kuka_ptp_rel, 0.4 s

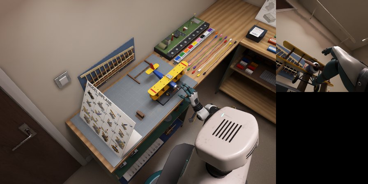R joints -27 43 51 -129 -91 -163, 262 -545 970, 96 -28 3, -3 -1 100, 96, tips 16 -12 123, 23 105 124, 6 105 125, -10 40 66, -22 39 59. Torso joints 449. Base. Camera 105 239 2071, 31 -48 -82, -87 -49 -4

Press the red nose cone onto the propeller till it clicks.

PTP_REL {A1 -0.88, A2 -0.54, A3 1.03, A4 3.50, A5 -1.65, A6 1.93}
GRIP(68.3)
SET_thumb({thumb_x -0.6, thumb_y 20.3, thumb_z 1.0})
SET_index({index_x 0.5, index_y -20.4, index_z 1.1})
SET_middle({middle_x 0.1, middle_y -17.6, middle_z 0.3})
